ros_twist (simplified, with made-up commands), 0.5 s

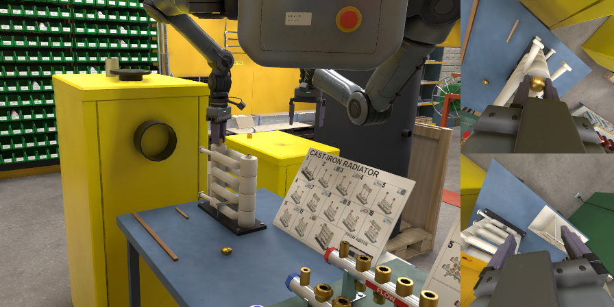R 534 7 347, 0 0 -100, 0 -100 0, 94. L 493 318 271, 0 0 -100, 93 -38 0, 30. Base. Camera -940 15 608, 95 17 -26, 18 -98 3

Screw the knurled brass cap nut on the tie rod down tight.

right_twist: {linear: {x: 0.000, y: 0.000, z: 0.000}, angular: {x: 0.00, y: 0.00, z: 0.00}}
right_gripper: {position: 0.094}
left_twist: {linear: {x: 0.000, y: 0.001, z: 0.000}, angular: {x: 0.00, y: 0.00, z: 0.63}}
left_gripper: {position: 0.042}
cmd_vel: {linear: {x: 0.000, y: 0.000}, angular: {z: 0.000}}
